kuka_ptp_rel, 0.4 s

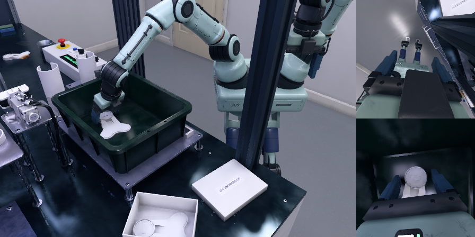R joints 33 25 -18 84 -34 53 -77, 209 -632 83, -30 -34 -89, -76 66 0, 80. L joints -42 17 2 89 -21 83 47, 297 -18 296, 0 0 -100, 0 -100 0, 94. Torso joints 291. Camera 1037 -353 679, -80 -1 -60, -1 100 -1

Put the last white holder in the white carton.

R: PTP_REL {A1 0.17, A2 0.23, A3 -0.01, A4 -0.12, A5 0.08, A6 -0.18, A7 -0.10}
L: PTP_REL {A1 -0.01, A2 0.06, A3 0.00, A4 -0.06, A5 0.00, A6 0.02, A7 0.01}
